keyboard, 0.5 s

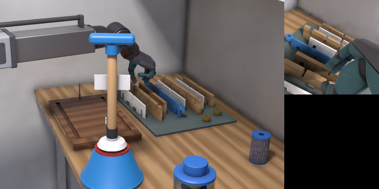R 7 574 1596, -10 97 24, 92 0 40, 25, tips 15 28 122, 23 68 123, 6 67 123, -9 31 78, -18 32 70. Base. Camera 683, 1 37 93, 100 -2 0

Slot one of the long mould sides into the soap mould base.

> d1 f42 w8 q1
